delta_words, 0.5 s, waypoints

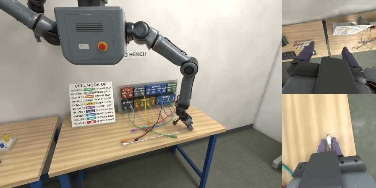R 396 697 984, 49 85 17, 33 0 -94, 24. L -681 30 1105, 2 99 10, 100 -2 0, 94. Base. Camera 714, 0 38 93, 100 0 0

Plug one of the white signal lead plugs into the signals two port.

R down 1 close 24 L right 0 B500500500
